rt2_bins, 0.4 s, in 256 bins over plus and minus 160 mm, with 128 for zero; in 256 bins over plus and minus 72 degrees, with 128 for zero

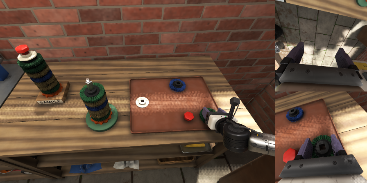R 541 -365 45, 86 -11 -50, -13 -99 0, 56. L 330 400 346, 0 0 -100, 0 -100 0, 94. Camera 237 -5 581, 64 -4 -77, -6 -100 0

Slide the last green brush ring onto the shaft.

0 128 128 127 128 128 128 234 128 128 128 128 128 128 0
